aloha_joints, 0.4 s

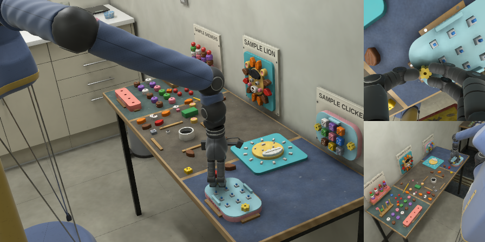R joints 74 101 -108 85 -56 6 -139, 319 -956 833, 0 1 -100, -83 -56 0, 15, tips 0 -21 158, 15 17 160, -15 17 160. Torso joints 816. Base. Camera -620 -1880 1735, 59 67 -45, 71 -70 -11
[1.292, 1.764, -1.893, 1.484, -0.983, 0.100, -2.427, 0.10, 0.000, -0.021, 0.158, 0.015, 0.017, 0.160, -0.015, 0.017, 0.160, 0.816, 0.000, 0.000, 0.000]

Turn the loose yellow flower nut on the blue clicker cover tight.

[1.357, 1.769, -1.938, 1.481, -0.998, 0.084, -1.650, 0.00, 0.000, -0.013, 0.154, 0.015, 0.010, 0.157, -0.015, 0.010, 0.156, 0.815, 0.000, 0.000, 0.000]
